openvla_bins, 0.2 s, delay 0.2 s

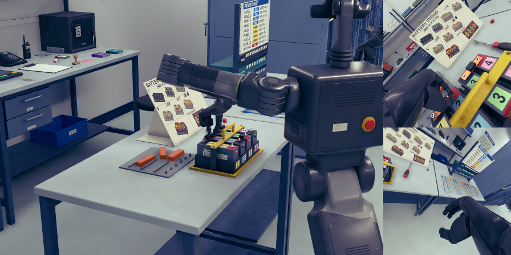R 688 -235 2123, -1 95 32, -47 -28 83, 32, tips 15 24 124, 24 71 126, 6 70 125, -10 40 66, -22 39 60. L 78 20 2093, -5 93 37, 66 30 -68, 1, tips 18 -35 124, 17 -57 126, 7 -45 62, -10 -43 56, -22 -42 51. Base. Camera 792, 0 -95 -31

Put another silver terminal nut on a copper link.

128 128 128 128 128 128 85 128 128 128 128 128 128 128 128 128 128 128 128 128 128 128 128 127 128 128 128 128 15 128 129 128 128 128 128 128 128 128 128 128 128 128 128 128 128 128 128
